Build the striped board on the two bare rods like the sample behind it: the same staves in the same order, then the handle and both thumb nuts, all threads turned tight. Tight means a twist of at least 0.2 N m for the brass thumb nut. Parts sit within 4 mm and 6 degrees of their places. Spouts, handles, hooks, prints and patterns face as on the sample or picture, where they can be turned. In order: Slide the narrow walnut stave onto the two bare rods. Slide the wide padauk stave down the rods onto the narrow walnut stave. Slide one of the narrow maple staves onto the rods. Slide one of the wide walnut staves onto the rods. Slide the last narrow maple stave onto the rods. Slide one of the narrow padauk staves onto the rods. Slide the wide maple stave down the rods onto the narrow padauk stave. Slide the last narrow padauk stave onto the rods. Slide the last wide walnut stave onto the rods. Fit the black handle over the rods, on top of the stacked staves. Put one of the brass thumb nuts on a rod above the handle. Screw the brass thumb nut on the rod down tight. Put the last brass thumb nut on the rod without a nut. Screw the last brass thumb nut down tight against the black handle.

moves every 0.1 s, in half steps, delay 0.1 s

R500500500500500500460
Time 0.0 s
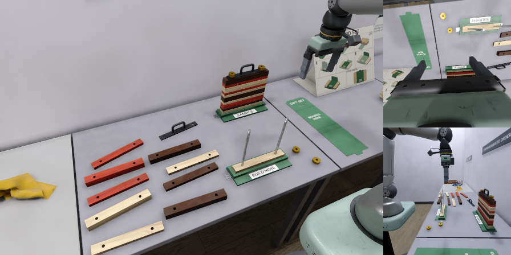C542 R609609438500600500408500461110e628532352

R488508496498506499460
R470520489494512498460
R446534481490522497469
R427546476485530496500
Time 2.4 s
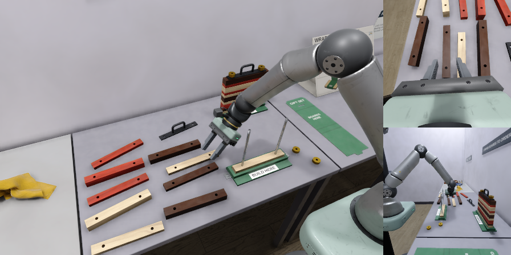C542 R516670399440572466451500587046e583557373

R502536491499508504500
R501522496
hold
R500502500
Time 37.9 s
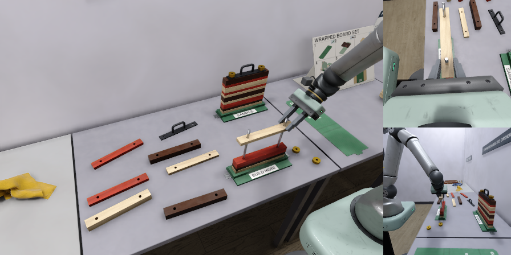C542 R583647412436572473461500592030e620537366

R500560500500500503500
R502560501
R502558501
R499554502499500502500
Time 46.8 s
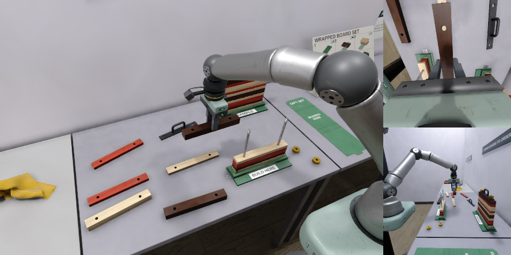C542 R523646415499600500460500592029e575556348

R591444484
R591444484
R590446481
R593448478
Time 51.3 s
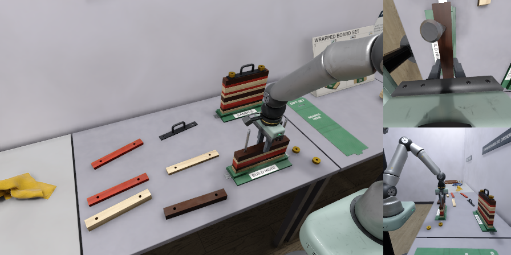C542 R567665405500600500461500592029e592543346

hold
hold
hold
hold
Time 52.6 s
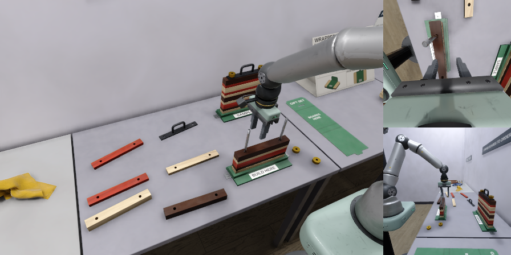C542 R557650412500600500460500592046e592543346

R400524521499498502500
R400532506500498500500
R401538491e432554501
R403544486502498501500e436554497
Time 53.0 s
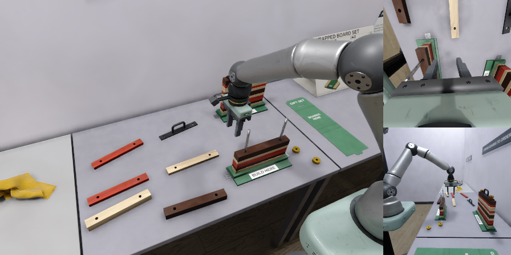C542 R535655415500600499459501591046e576555348

R406546482
R408546479500498500500
R411550479500498500500
R418552480
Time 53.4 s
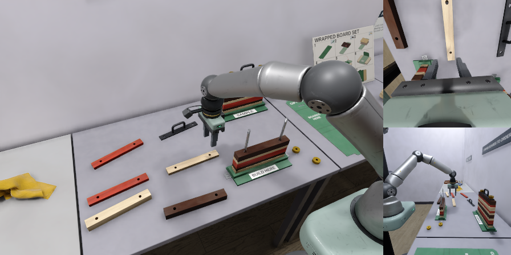C542 R516664411500600499458501591046e566564348

R445552486502498501500
R472548493
R490532500
R497516500
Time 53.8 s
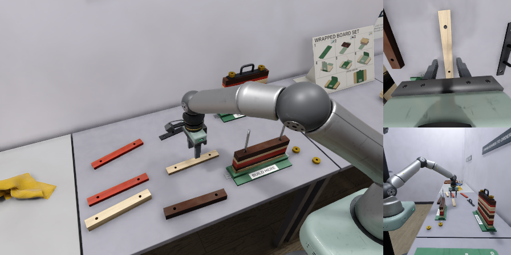C542 R504676408500600500457500590046e558576349

R500506500500500500500
hold
hold
hold
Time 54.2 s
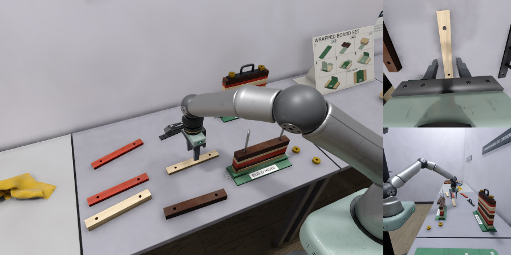C542 R503678408500600500457500590046e558576350

R500516500
R500536500
R500548500
R500548500
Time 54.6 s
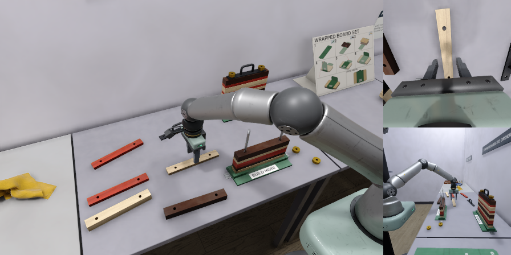C542 R503684408500600500457500590046e556579351

R500536500
R500524500
R502510501
hold
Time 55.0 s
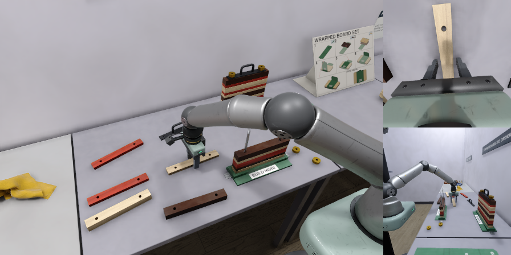C542 R503690408500600500457500590046e555582352

R500500500
hold
R500500500500500500460
R500500500500500500460
R500500500500500500462
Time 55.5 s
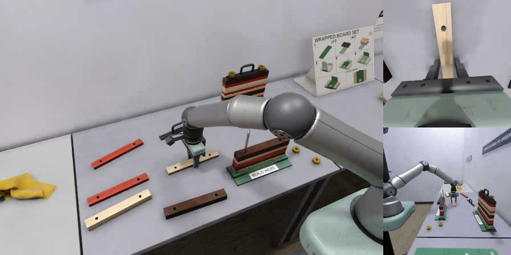C542 R503690408500600500457500590029e555582352

hold
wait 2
R500486500
R502466501
R507442501
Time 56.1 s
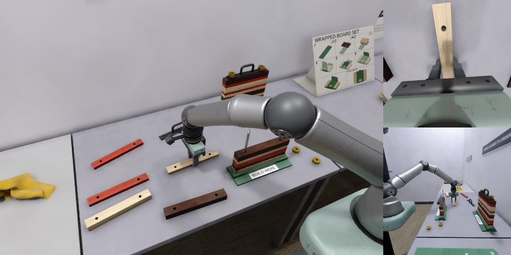C542 R503688408500600500457500590029e555582351

R514426501e523458485
R532414503e531446481
R547412505500502500500
R565418509
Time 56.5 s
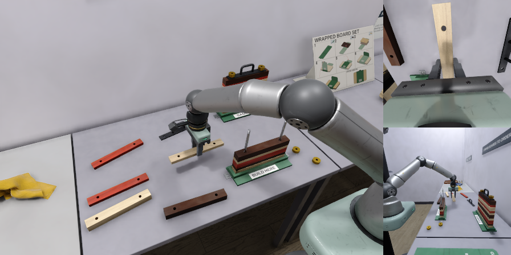C542 R509671409500600500457500590029e560572348

R576428511498502499500
R582430510
R580432509
R582432507501502498500
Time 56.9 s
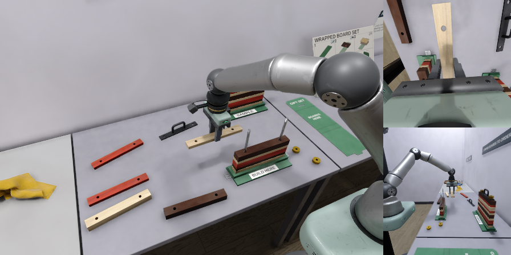C542 R528653411499600500458500591029e576554346

R582432507
R581432505498502499500
R582432500498502499500
R584436492
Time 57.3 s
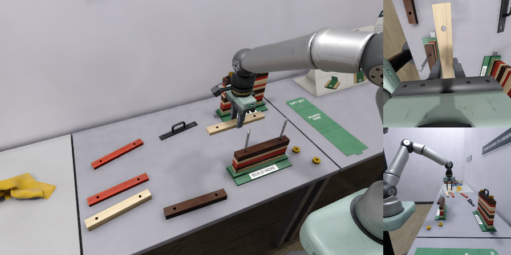C542 R546638412500600500460500592029e592542344

R585440482
R577454475500502500500
R567472472
R549504478
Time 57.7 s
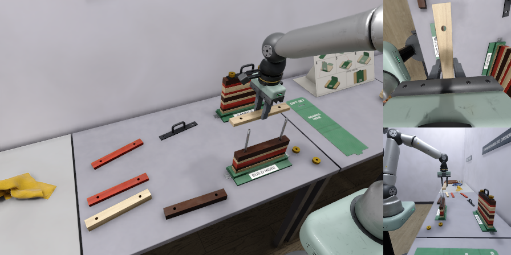C542 R563628407499600500461500592029e614534341

R530530486
R512532495
R504518498
R500508500
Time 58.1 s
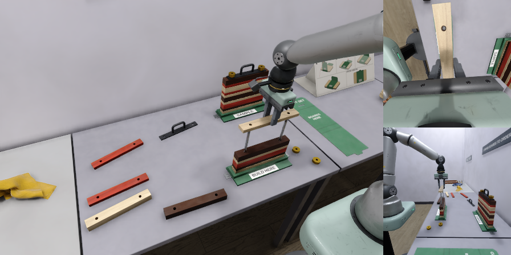C542 R567634405500600500461500592029e616533341

hold
hold
hold
R500500500501502498500
R498502499
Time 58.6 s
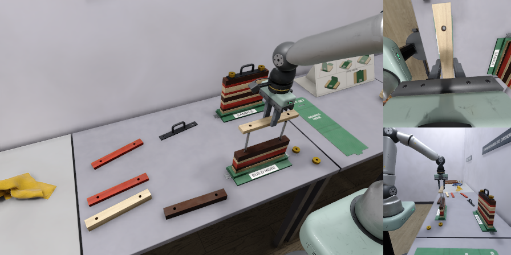C542 R567634405500600500461500592029e615533341

R498506499504500498500
R500508500
R501508498504500498500
R501510498504500498500
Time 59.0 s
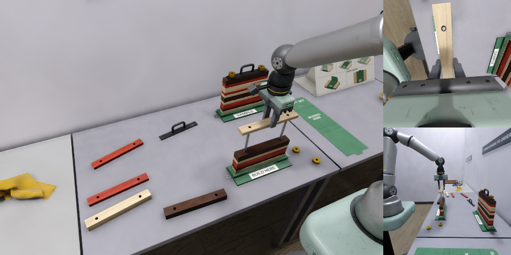C542 R567636405501600503461498592029e615533341

R500510497503500500500e494502492
R500510500503500500500
R500510500
R500512500
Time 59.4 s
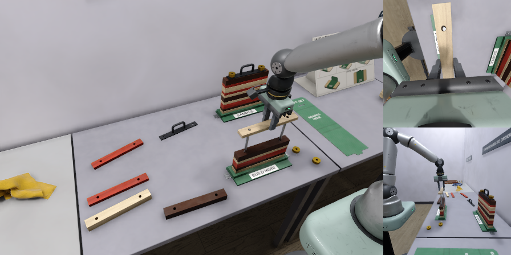C542 R567638405502600505461496592029e613534340

R500512500
R500510500
R500508500
hold
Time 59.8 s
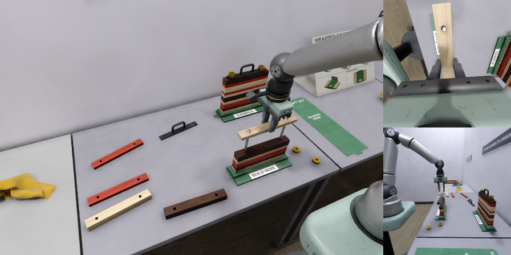C542 R567640405502600505461496592029e611534340

hold
hold
R500520500496500499500
R500544500491500498500
R499560502493500499500
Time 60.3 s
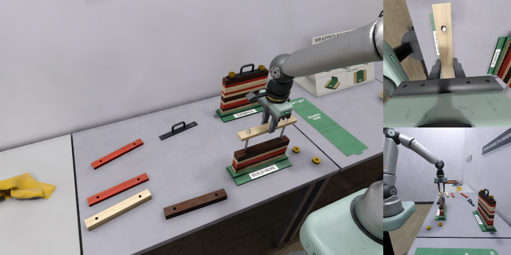C542 R567642405502600504461497592029e609535340

R502564501497500503500
R502562501
R502556501500500503500
R499540502
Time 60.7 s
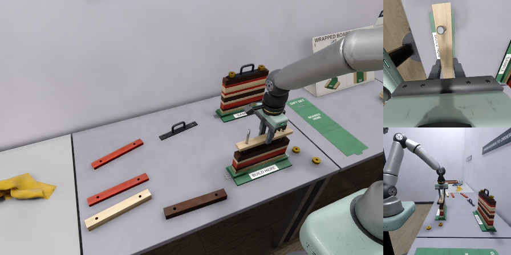C542 R567656405501600500461500592029e599539343

R500524500499500502500
R500510500
hold
hold
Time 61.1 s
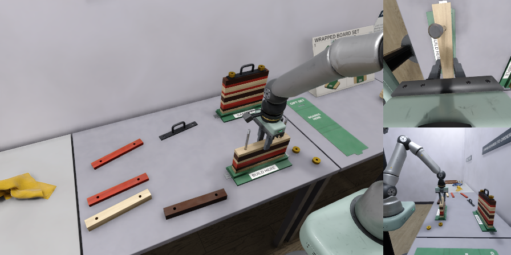C542 R567662405500600500461500592029e595541346

R500500500500500500517
hold
hold
hold
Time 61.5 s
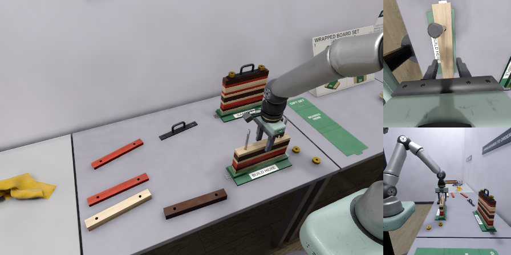C542 R567662405500600500461500592046e595541346

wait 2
R500486500
R497468500
R489448507500500503500
R477440512498498506500
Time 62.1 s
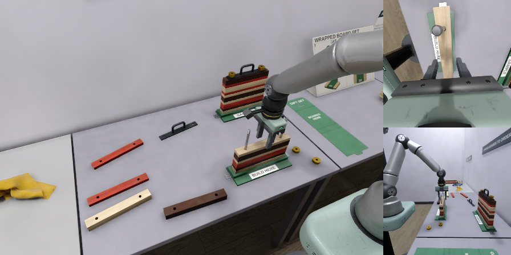C542 R566655406499600500461500592046e599539344

R456454526494496511500
R434478536493496515500
R414502536492496519500
R403518527491494521500e442536536
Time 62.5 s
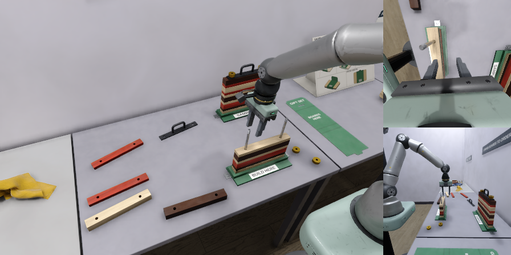C542 R552649412489599495458500591046e595542349

R395524512491494521500
R392524497491496521500
R393522485491496521500
R392522477491498521500
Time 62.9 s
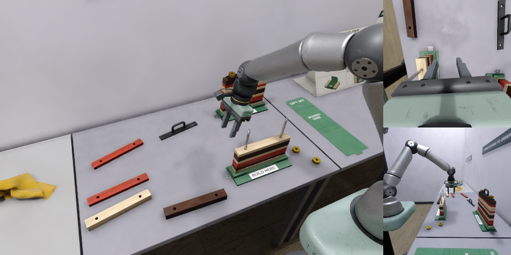C542 R529654413475596487455500589046e584550356

R393522472491498521500
R396522469490498518500
R394522468490498518500e460538511
R395520464492498519500e460538508
